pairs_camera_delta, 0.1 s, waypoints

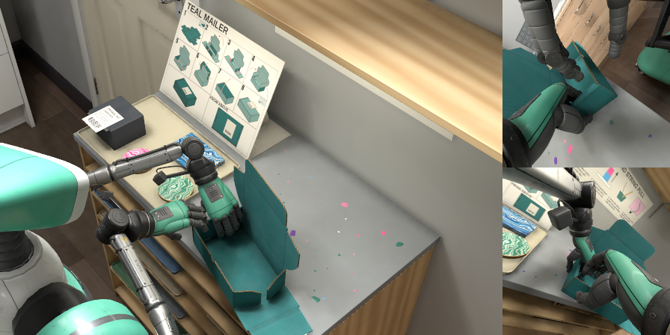R -150 141 1531, 34 48 81, 77 -63 5, 43, tips 15 18 124, 21 76 125, 4 76 125, -12 77 121, -28 79 109. L -77 152 1624, 14 65 74, -46 -62 63, 3, tips 14 -40 123, 21 -58 123, 4 -58 123, -12 -58 121, -27 -62 109. Base. Camera 2083, 1 -71 -70

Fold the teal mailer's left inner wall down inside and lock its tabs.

R: position x=+2 y=-2 z=+10 rotation rx=+0.0 ry=-0.1 rz=+0.0 grip=+1 thumb thumb_x=+0 thumb_y=+0 thumb_z=+0 index index_x=+0 index_y=+0 index_z=+0 middle middle_x=+0 middle_y=+0 middle_z=+0 ring ring_x=+0 ring_y=+0 ring_z=+0 little little_x=+0 little_y=+0 little_z=+0 | L: position x=+0 y=+2 z=+3 rotation rx=+0.2 ry=-0.2 rz=+0.0 grip=-3 thumb thumb_x=+6 thumb_y=-35 thumb_z=-20 index index_x=-1 index_y=+16 index_z=-7 middle middle_x=+0 middle_y=+7 middle_z=-3 ring ring_x=+1 ring_y=+4 ring_z=-1 little little_x=+0 little_y=+0 little_z=+0 | base forward=+0 left=+0 turn_left=+0.0
